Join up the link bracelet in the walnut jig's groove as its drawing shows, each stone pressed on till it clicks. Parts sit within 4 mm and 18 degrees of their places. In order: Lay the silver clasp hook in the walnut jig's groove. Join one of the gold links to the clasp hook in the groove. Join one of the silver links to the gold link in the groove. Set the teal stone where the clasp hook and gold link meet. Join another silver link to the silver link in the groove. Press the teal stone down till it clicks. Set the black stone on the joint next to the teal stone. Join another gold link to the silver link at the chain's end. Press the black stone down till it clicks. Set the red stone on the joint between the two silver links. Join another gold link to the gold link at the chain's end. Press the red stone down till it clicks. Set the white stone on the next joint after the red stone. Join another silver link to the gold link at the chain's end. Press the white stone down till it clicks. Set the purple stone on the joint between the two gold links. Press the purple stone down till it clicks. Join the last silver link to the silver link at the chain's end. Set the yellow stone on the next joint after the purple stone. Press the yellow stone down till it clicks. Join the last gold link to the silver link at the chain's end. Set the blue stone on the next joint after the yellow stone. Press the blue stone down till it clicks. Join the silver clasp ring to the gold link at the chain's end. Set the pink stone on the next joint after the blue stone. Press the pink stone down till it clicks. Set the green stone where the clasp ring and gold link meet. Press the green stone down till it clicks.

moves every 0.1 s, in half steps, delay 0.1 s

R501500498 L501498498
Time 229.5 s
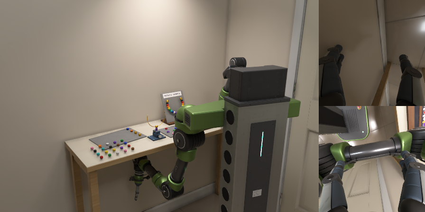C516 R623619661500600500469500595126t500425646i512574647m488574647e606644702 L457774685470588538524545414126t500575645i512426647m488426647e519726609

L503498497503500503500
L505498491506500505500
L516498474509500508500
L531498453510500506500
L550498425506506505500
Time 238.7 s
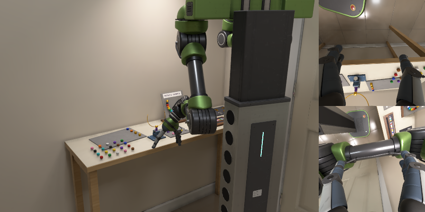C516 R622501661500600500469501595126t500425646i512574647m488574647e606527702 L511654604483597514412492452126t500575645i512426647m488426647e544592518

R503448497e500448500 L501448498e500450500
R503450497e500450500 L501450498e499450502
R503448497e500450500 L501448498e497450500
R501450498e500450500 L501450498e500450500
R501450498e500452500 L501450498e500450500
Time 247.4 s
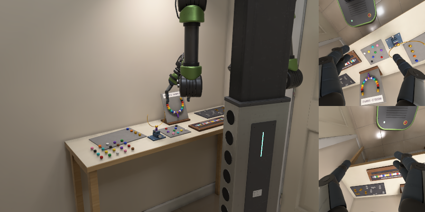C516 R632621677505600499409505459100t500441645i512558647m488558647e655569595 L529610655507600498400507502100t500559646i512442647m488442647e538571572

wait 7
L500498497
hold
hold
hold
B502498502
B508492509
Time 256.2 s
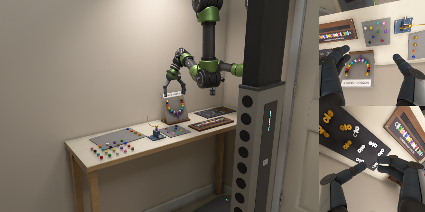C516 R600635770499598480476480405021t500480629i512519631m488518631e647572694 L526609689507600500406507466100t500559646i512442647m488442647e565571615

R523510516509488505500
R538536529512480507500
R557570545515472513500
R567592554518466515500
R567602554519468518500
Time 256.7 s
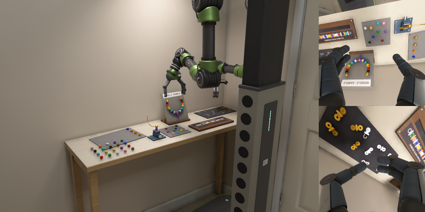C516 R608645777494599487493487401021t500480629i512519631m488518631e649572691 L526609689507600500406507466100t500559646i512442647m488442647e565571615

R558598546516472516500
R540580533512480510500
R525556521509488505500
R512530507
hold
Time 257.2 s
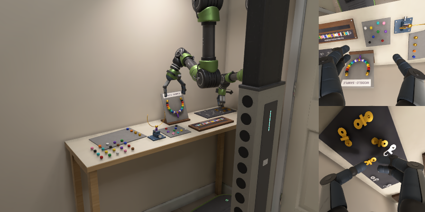C516 R616661785488599494508494400021t500480629i512519631m488518631e647572694 L526609689507600500406507466100t500559646i512442647m488442647e565571615

R501502498502500501500
hold
hold
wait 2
R500504497
R500510497
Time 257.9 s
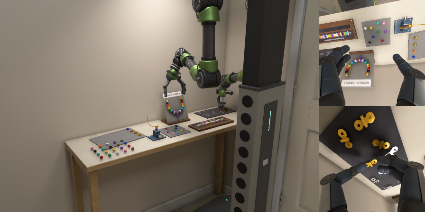C516 R616662785487599494508495400021t500480629i512519631m488518631e647572694 L526609689507600500406507466100t500559646i512442647m488442647e565571615

R500518497500498500500
R501522498
R501524498
R501522498
R500518497
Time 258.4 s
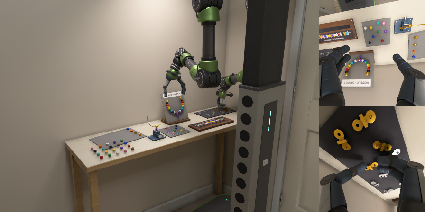C516 R616665785488599494509495400021t500480629i512519631m488518631e646572696 L526609689507600500406507466100t500559646i512442647m488442647e565571615

R500512497
hold
R503500500
R504500498
R507500498
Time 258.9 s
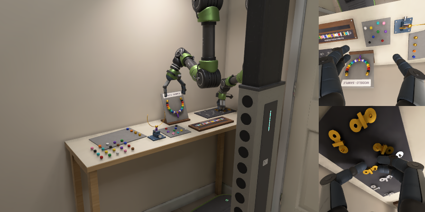C516 R616668784488599494509495400021t500480629i512519631m488518631e646572697 L526609689507600500406507466100t500559646i512442647m488442647e565571615

R508500496
R509498495
R509498495
R508500496
R507500498
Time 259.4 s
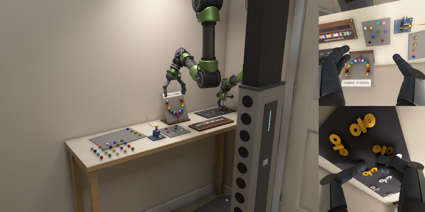C516 R618668784487599494509495400021t500480629i512519631m488518631e646572696 L526609689507600500406507466100t500559646i512442647m488442647e565571615

hold
R501496498
R498492499
R496484499
R496478499
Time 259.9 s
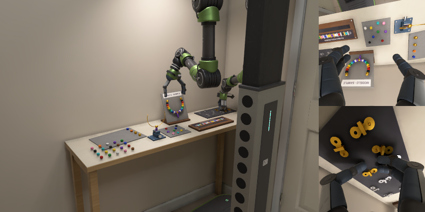C516 R618668784488599494509495400021t500480629i512519631m488518631e646572695 L526609689507600500406507466100t500559646i512442647m488442647e565571615

R497474497
R498472499
R500474500
R500480500
hold
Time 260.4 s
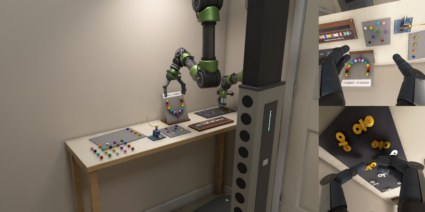C516 R618663784488599494509495400021t500480629i512519631m488518631e647572694 L526609689507600500406507466100t500559646i512442647m488442647e565571615

hold
hold
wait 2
R501494493501504498500
R502490486501510496500
R503488469502526488500
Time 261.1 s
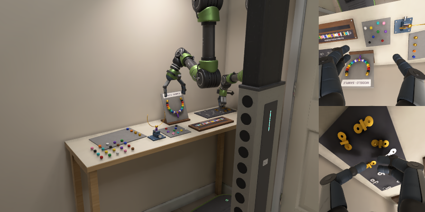C516 R618661784488599494507495400021t500480629i512519631m488518631e647572693 L526609689507600500406507466100t500559646i512442647m488442647e565571615

R506492453501540483500
R508498444501550477500
R508504444501552477500
R506508461503540481500
R505510475502526488500
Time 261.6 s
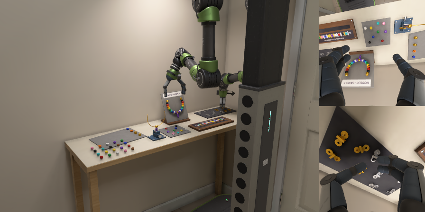C516 R619661773502600497474498404021t500480629i512519631m488518631e651571687 L526609689507600500406507466100t500559646i512442647m488442647e565571615

R503508487
hold
R503502497500502500500
R501500498
hold
hold
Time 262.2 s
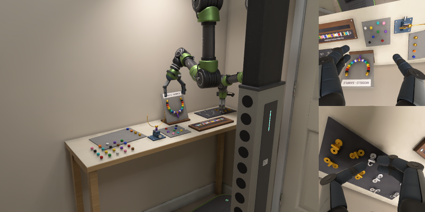C516 R620662772504600497468499405021t500480629i512519631m488518631e651571688 L526609689507600500406507466100t500559646i512442647m488442647e565571615

hold
R501504498
R501510498500498500500
R504516498
R504520498
R504522498
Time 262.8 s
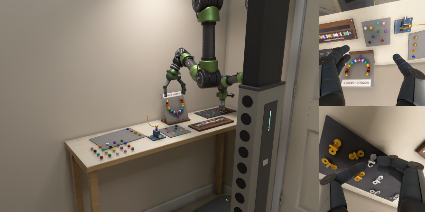C516 R620665772504600497469498405021t500480629i512519631m488518631e650572688 L526609689507600500406507466100t500559646i512442647m488442647e565571615

R500522500
R500516500
R500510500
R501506498
hold
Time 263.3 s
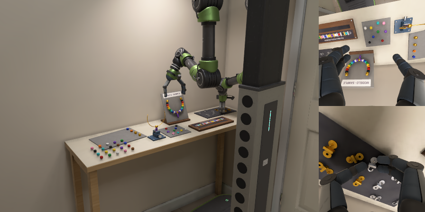C516 R620668772504600497469498405021t500480629i512519631m488518631e649572690 L526609689507600500406507466100t500559646i512442647m488442647e564571615

hold
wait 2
Rt500505500i500495500m500495500
R501502498500498500500
Rt500505500i500495500
Rt500502499i500498499m500498499
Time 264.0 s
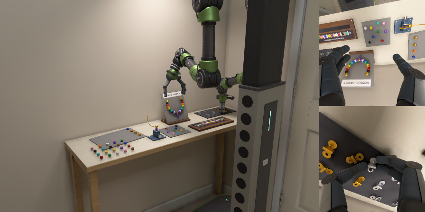C516 R620669772504600497469499405015t500483629i512516631m488515631e649572690 L526609689507600500406507466100t500559646i512442647m488442647e564571615

R501502496i500498498
Rt500503498i500497498m500497498
Rt500503499
Rm500498499
R501496496
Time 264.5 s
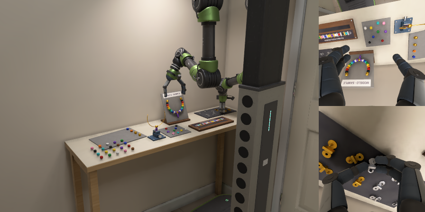C516 R620669772504600497470499405013t500484629i512515631m488514630e649572690 L526609689507600500406507466100t500559646i512442647m488442647e565571615

R501492496
R501484498
R500476500
R500472500
R500472500
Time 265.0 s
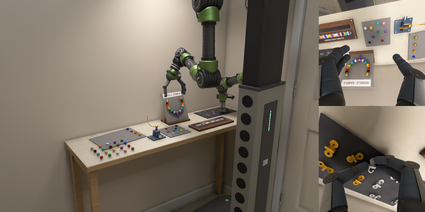C516 R620666772504600497470499405011t500485629i512512630m488515631e650572689 L526609689507600500406507466100t500559646i512442647m488442647e564571615

R501478498
R501482498
hold
hold
hold
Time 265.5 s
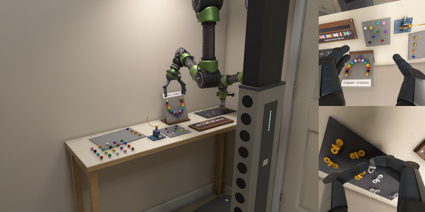C516 R620662772504600497470499405011t500485629i512512630m488515631e651571687 L526609689507600500406507466100t500559646i512442647m488442647e564571615

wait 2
R498494493500498500500
R492490485500494500500
R478486464498484499500
R463484441500472500500
R444484408500458500500
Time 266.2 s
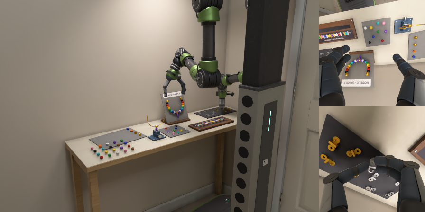C516 R618661768505600497475498403011t500485629i512512630m488515631e652571686 L526609689507600500406507466100t500559646i512442647m488442647e565571615

R430484384500448500500
R422488369498442499500
R417490365498438499500
R414496363497436500500
R415498361497436500500
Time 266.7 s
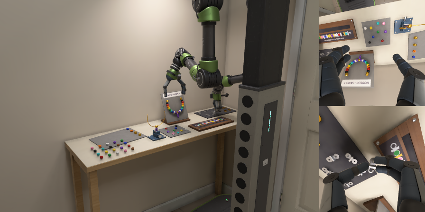C516 R602658743507600500516499401011t500485629i512512630m488515631e665569681 L526609689507600500406507466100t500559646i512442647m488442647e564571615

R414502360497436500500
R415506361497436500500
R415510361497436500500
R419512367497438500500
R427512382497446500500
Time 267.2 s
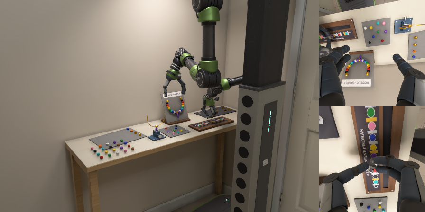C516 R582659710507600504563498423011t500485629i512512630m488515631e668569695 L526609689507600500406507466100t500559646i512442647m488442647e565571615

R442514404497456500500
R460514435497472500500
R477514462499484502500
hold
R498504493
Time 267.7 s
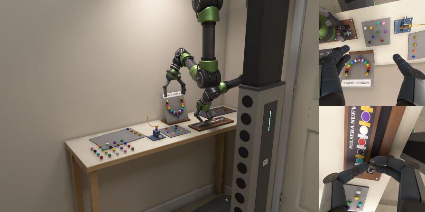C516 R573662697507600505578498438011t500485629i512512630m488515631e661571698 L525609689507600500406507466100t500559646i512442647m488442647e565571615

hold
hold
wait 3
R498502496
R495506493
R489510491
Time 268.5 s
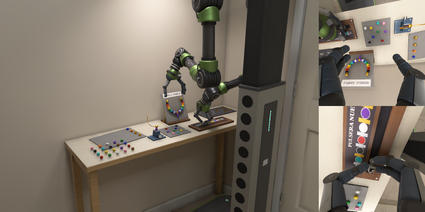C516 R573662696506600504579498438011t500485629i512512630m488515631e661571698 L526609689507600500406507466100t500559646i512442647m488442647e564571615

R488512490
R488512490
R491512492
R497512495
R500510497
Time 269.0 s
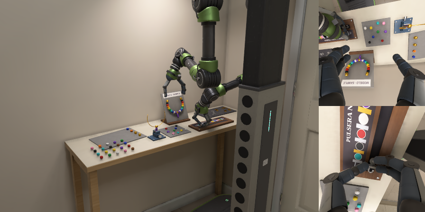C516 R570665695506600504579498438011t500485629i512512630m488515631e657571697 L525609689507600500406507466100t500559646i512442647m488442647e564571615

R501508498
hold
R500502500
hold
hold
R501500498
